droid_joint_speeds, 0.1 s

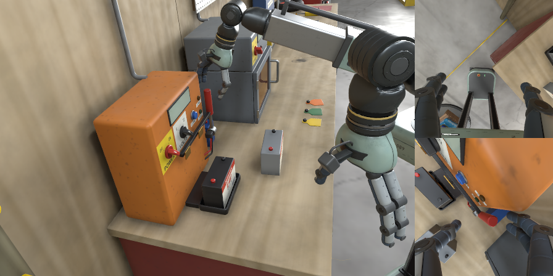R joints 45 108 177 0 -86 32, 514 -639 304, 27 -27 -93, 17 -93 32, 80, tips 0 -49 145, 12 48 147, -12 48 147. L joints -20 114 170 0 -114 110, 558 -19 336, 0 0 -100, 0 -100 0, 126, tips 0 75 145, 12 -74 147, -12 -74 147. Torso joints 715. Camera 896 229 730, -31 -78 -55, -89 44 -11

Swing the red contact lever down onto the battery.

[0.00, -0.05, -0.012, 0.00, 0.05, 0.00, 0.36, 0.000, 0.000, 0.000, 0.000, 0.000, 0.000, 0.000, 0.000, 0.000, 0.00, 0.00, 0.000, 0.00, 0.00, 0.00, 0.00, 0.000, 0.000, 0.000, 0.000, 0.000, 0.000, 0.000, 0.000, 0.000, 0.000]
